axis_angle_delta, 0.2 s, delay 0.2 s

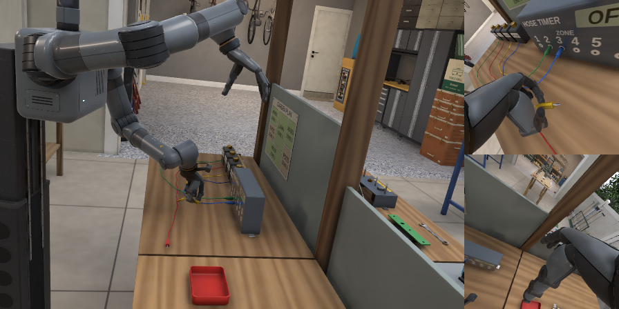R 585 22 511, 0 0 -100, 100 0 0, 96, tips 17 -13 122, 29 106 123, 6 107 125, -18 107 121. L 449 172 59, -3 -22 -98, -25 -94 22, 0, tips 16 -34 107, 25 -55 108, 6 -45 63, -14 -43 56. Base. Camera 590 -1208 705, -1 95 -30, 99 5 13

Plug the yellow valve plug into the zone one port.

right position: 0.0 0.0 0.0; rotation: -0.24 -0.97 0.00 0.1; thumb: 0.0 0.0 0.0
left position: 0.4 3.8 1.5; rotation: -0.32 0.21 0.92 17.5; thumb: 0.3 -1.3 -0.6; index: -0.1 1.2 -0.7; middle: 0.0 0.0 0.0; ring: 0.0 0.0 0.0
base: 0.0 0.0 0.0
